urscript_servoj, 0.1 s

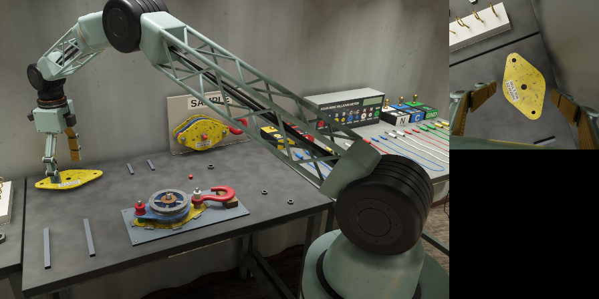R joints 59 63 56 0 61 -32, 552 -889 55, 0 0 -100, -46 -89 0, 150. Torso joints 147. Camera 520 376 694, -38 -82 -44, -91 42 1
servoj([1.0380, 1.0955, 0.9819, -0.0045, 1.0655, -0.5540])
rq_move(38)
set_torso([0.147])

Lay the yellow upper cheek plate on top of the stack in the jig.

servoj([1.0380, 1.1073, 0.9860, -0.0045, 1.0497, -0.5452])
